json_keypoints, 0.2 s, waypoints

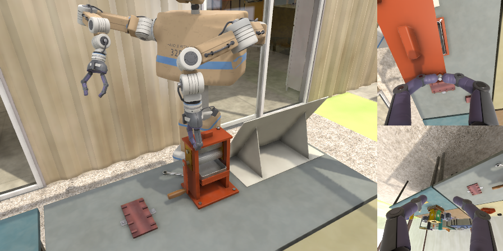R 400 -334 337, 53 7 -84, -24 97 -7, 54, tips 0 -35 146, 0 35 146. L 496 217 253, 0 0 -100, 70 71 0, 7, tips 0 12 129, 0 -12 130. Base. Camera 1208 592 788, -76 -42 -49, -46 89 -5
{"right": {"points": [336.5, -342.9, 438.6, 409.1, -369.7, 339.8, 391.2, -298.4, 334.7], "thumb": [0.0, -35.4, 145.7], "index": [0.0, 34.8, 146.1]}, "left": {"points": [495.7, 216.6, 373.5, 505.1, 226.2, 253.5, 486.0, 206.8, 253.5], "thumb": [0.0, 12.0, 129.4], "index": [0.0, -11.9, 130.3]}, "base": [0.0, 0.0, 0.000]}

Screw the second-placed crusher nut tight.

{"right": {"points": [336.6, -342.0, 438.6, 409.4, -369.7, 340.1, 391.2, -297.9, 334.4], "thumb": [0.0, -35.2, 145.7], "index": [0.0, 35.8, 146.1]}, "left": {"points": [494.5, 216.9, 372.4, 504.7, 220.1, 252.5, 485.8, 213.4, 252.4], "thumb": [0.0, -5.0, 116.4], "index": [0.0, 16.1, 108.7]}}
